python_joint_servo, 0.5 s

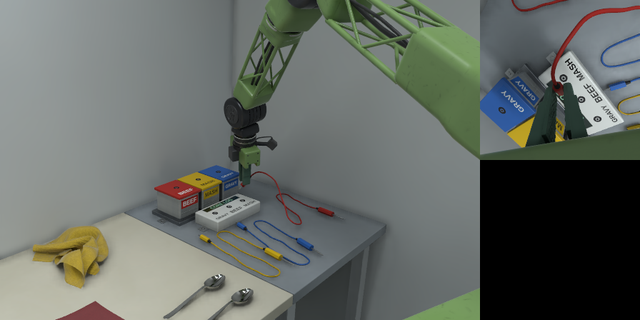R joints 3 63 80 -15 27 106, 1048 -86 94, 17 -13 -98, -98 10 -18, 12. Torso joints 865. Base. Camera -143 628 662, 81 -48 -34, -50 -87 3
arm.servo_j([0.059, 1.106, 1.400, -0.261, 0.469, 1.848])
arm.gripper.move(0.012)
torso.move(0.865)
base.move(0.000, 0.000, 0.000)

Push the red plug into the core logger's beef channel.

arm.servo_j([-0.045, 1.129, 1.401, -0.766, 0.616, 2.140])
arm.gripper.move(0.000)
